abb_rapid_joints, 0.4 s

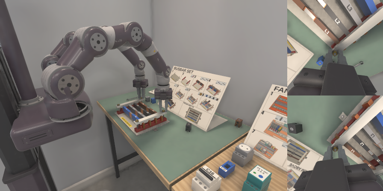R joints -10 47 26 68 0 39 139, 533 -102 944, 1 0 -100, -78 62 0, 21. L joints -5 48 22 71 1 38 -140, 536 143 945, 0 -1 -100, -57 82 -1, 21. Torso joints 808. Base. Camera 33 -725 1361, 48 79 -38, 84 -53 -6
T_ROB_R: MoveAbsJ [-10.3,46.5,26.0,67.8,0.3,39.2,138.7], vmax, fine, tool0;
T_ROB_R: g_MoveTo 20.9;
T_ROB_L: MoveAbsJ [-5.4,47.8,22.3,71.4,0.6,38.2,-140.0], vmax, fine, tool0;
T_ROB_L: g_MoveTo 20.9;
Set_torso [808.1];
Set_base [0.0,0.0,0.0];

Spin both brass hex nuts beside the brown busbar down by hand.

T_ROB_R: MoveAbsJ [-10.4,46.8,25.8,67.5,0.1,39.6,85.5], vmax, fine, tool0;
T_ROB_L: MoveAbsJ [-5.3,47.2,22.8,71.9,0.9,37.2,-86.7], vmax, fine, tool0;
Set_base [0.2,0.1,0.0];
